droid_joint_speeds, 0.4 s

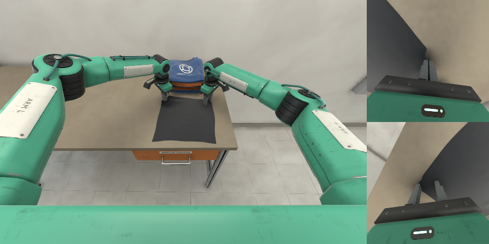R joints 73 18 -81 58 -105 84 -11, 743 -138 820, 0 1 -100, -77 64 0, 37. L joints 89 14 -113 58 100 -68 -11, 746 104 835, 4 0 -100, 81 59 3, 2. Torso joints 624. Base. Head 0 52. Camera 132 0 1407, 61 0 -79, 0 -100 0

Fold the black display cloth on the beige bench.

[-0.03, -0.02, -0.01, -0.05, -0.01, -0.04, -0.02, 0.66, 0.00, 0.00, 0.00, 0.00, 0.00, 0.00, 0.00, 1.00, 0.000, 0.000, 0.000, 0.000, 0.00, 0.00]
